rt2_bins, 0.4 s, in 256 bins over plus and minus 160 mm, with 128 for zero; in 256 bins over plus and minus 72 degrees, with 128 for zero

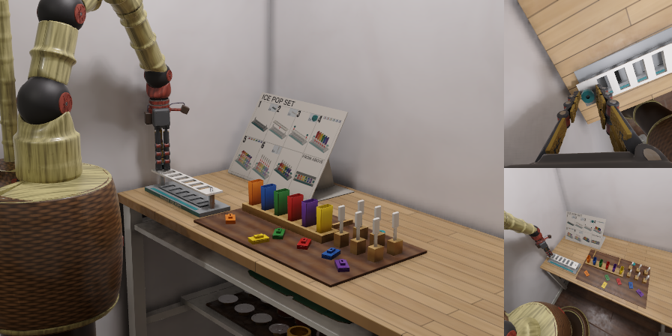R 456 415 93, 1 0 -100, -17 -99 0, 34. Base. Camera -292 -1901 767, 40 87 -28, 91 -42 0

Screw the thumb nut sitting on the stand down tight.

0 128 128 128 128 128 128 220 128 128 128
